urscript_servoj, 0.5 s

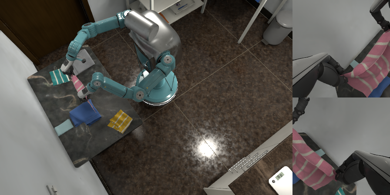R joints 101 19 -58 75 49 -89 41, 683 -114 1066, 10 2 -99, 99 6 10, 0, tips 14 37 125, 20 50 125, 4 44 125. L joints 96 14 -43 74 40 -95 29, 683 117 1078, 10 -1 -99, -98 14 -10, 0, tips 15 -36 125, 21 -51 126, 4 -51 125. Torso joints 207. Base. Camera 637 797 2409, -19 -31 -93, -81 58 -3
servoj([1.7692, 0.3271, -1.0047, 1.3041, 0.8519, -1.5537, 0.7136]) # right
rq_move(255) # right
set_thumb([0.014, 0.037, 0.125]) # right
set_index([0.020, 0.050, 0.125]) # right
set_middle([0.004, 0.044, 0.125]) # right
servoj([1.6680, 0.2438, -0.7447, 1.2926, 0.6924, -1.6504, 0.5101]) # left
rq_move(255) # left
set_thumb([0.015, -0.036, 0.125]) # left
set_index([0.021, -0.051, 0.126]) # left
set_middle([0.004, -0.051, 0.125]) # left
set_torso([0.207])
set_base([0.000, 0.000, 0.0000])

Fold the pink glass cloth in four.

set_thumb([0.016, 0.048, 0.121]) # right
set_index([0.020, 0.042, 0.123]) # right
set_middle([0.004, 0.043, 0.124]) # right
set_thumb([0.016, -0.050, 0.121]) # left
set_index([0.020, -0.043, 0.123]) # left
set_middle([0.004, -0.048, 0.124]) # left
